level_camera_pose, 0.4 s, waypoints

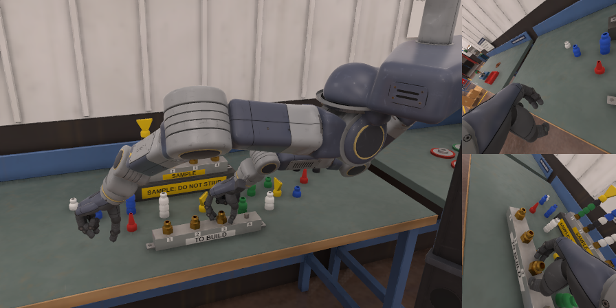R -13 649 1029, -1 100 1, -92 -1 39, 40, tips 15 19 124, 24 74 125, 7 75 125, -10 40 64, -21 39 58. L -288 563 811, 0 100 0, 93 0 -38, 38, tips 15 -20 124, 23 -74 125, 6 -73 125, -10 -40 66, -21 -39 60. Base. Camera 1555, 1 40 92, 100 -2 0
R497662507499600501408499539040t500500500i500500500m500500500r500500500l500500500 L428641453500600500593500462038t500500500i500500500m500500500r500500500l500500500 B500500500

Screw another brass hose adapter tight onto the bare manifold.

R497662507499600500407499463040r500500502l500500501 L428641453500600500593500462039t501500500r500500499
